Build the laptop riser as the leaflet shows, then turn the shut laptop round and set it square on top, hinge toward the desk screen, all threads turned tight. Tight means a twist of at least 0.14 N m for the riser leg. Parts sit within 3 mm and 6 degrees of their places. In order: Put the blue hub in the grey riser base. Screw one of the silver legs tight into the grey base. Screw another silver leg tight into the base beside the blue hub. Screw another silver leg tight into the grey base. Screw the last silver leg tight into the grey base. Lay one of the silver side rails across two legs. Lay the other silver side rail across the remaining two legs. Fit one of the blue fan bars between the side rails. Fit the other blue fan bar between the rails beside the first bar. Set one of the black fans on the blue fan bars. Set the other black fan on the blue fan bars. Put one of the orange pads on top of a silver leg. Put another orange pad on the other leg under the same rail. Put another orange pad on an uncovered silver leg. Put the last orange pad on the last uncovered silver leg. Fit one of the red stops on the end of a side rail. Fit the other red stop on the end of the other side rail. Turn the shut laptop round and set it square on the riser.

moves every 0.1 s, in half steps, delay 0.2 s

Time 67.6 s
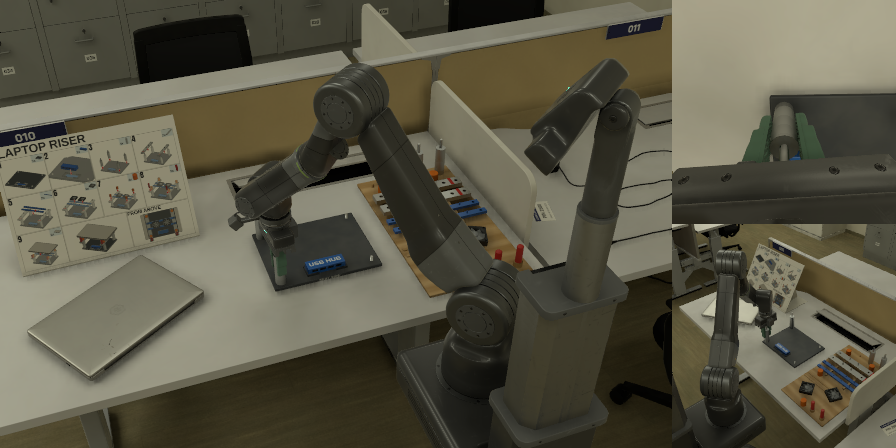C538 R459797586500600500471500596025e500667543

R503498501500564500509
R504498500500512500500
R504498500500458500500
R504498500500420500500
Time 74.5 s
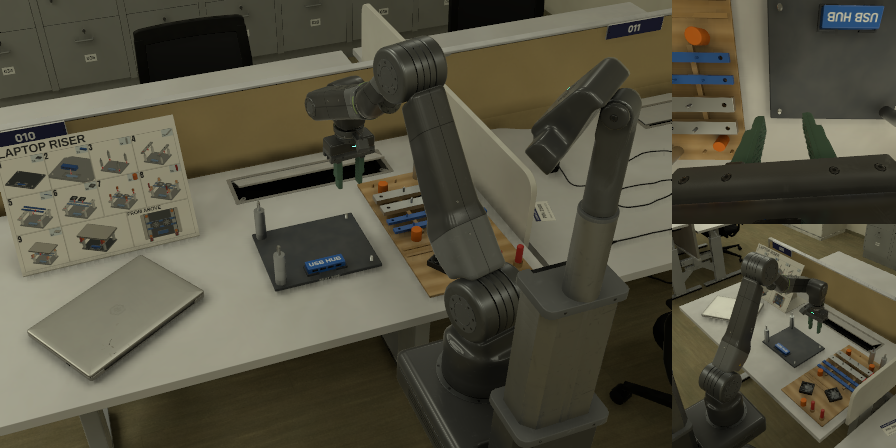C538 R501773637499600500413499452040e526664563

R572500583501430497500
R559502567500456500500
R547504554500482500500
R543504549
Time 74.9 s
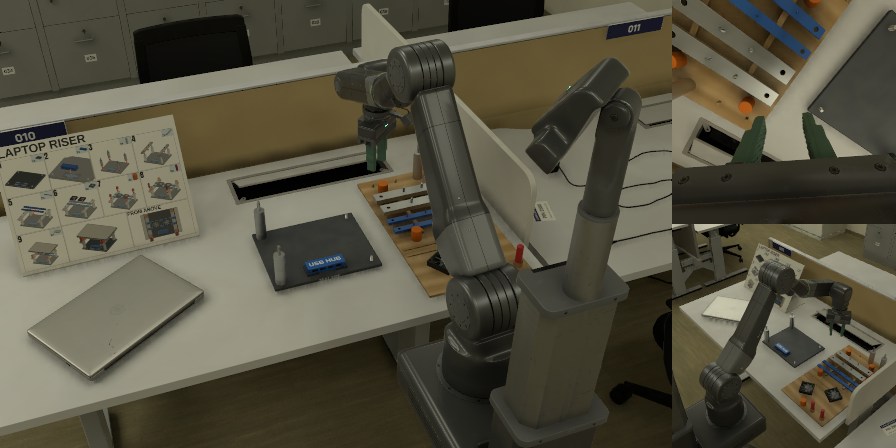C538 R518773657500600500453500412040e532671576

R543506548
R543508548
R541506548
R541506550
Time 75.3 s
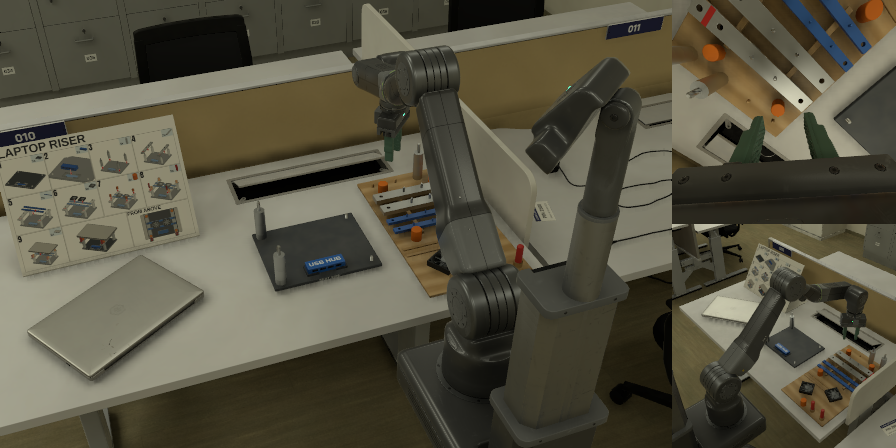C538 R528774669500600499460500408043e536678584

R543506549
R543506548
R540506547
R539506543
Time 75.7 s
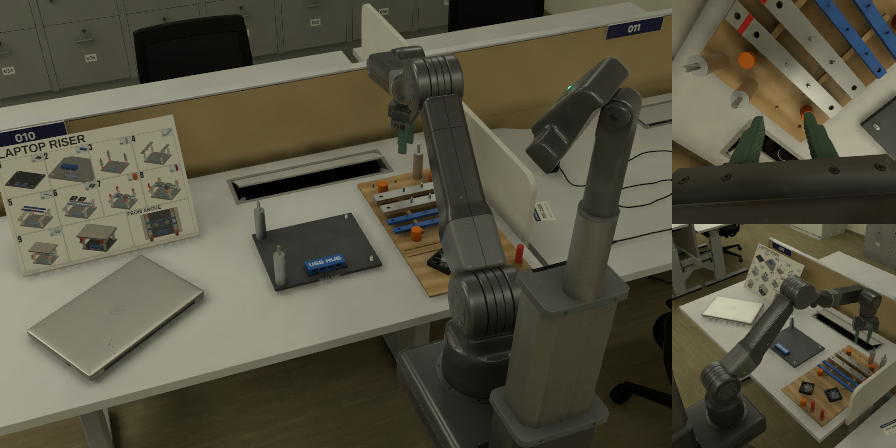C538 R535776678500600499460500408043e540686592

R532504537
R519502520
hold
hold
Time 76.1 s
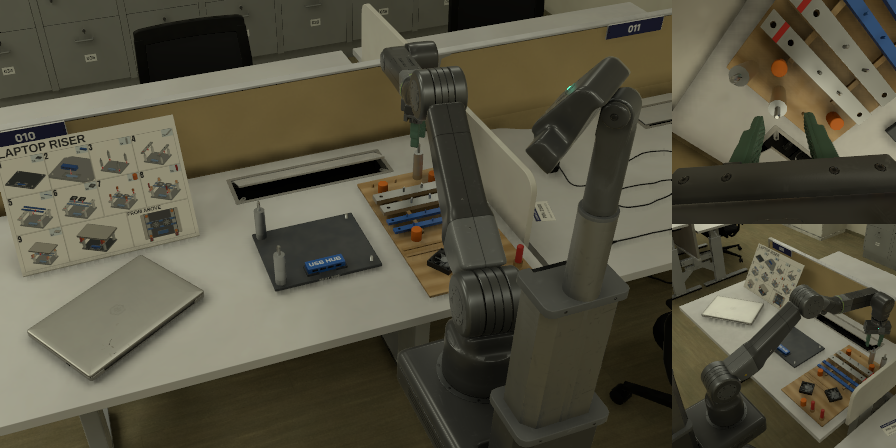C538 R545777689500600499460499408043e544696600

hold
hold
R497498497
hold
hold
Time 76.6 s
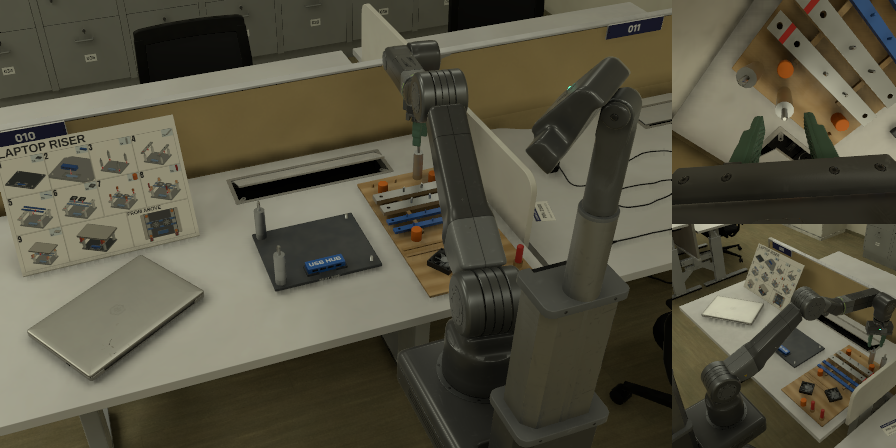C538 R546778690500600500460500408043e544697600

hold
R499520498
R499546498
R497566499
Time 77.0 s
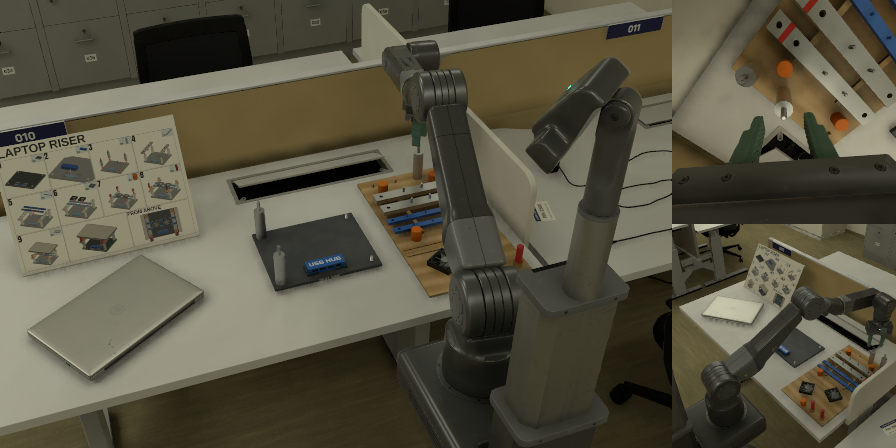C538 R545778690500600500460500408043e544696600

R499572498
R499562496
R500544496500500500474
R499522498
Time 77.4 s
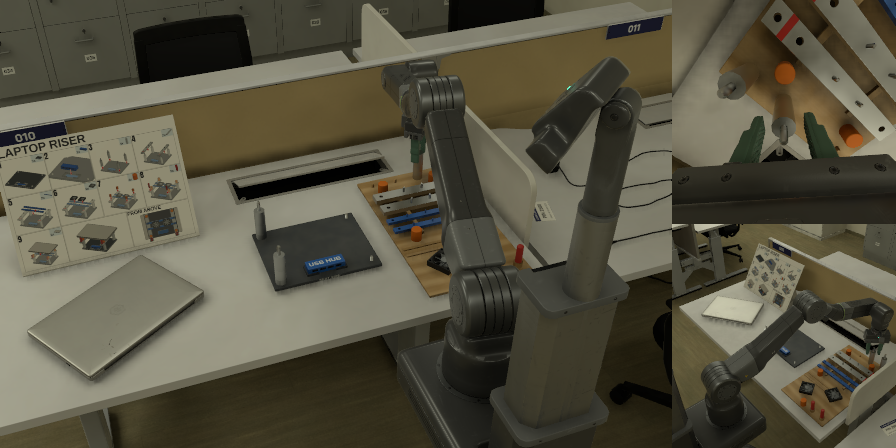C538 R545792690500600499460500408043e543701603

hold
R499500498
hold
hold
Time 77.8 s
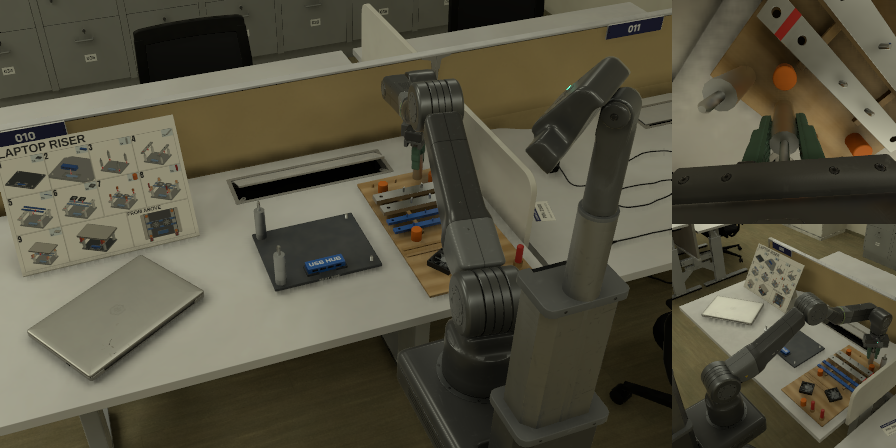C538 R545797690500600499460500408025e543704604

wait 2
R499472496503490501500
R496448489503476501500
R485438457500450500500
R469448422499426498500
R459460398500416500500
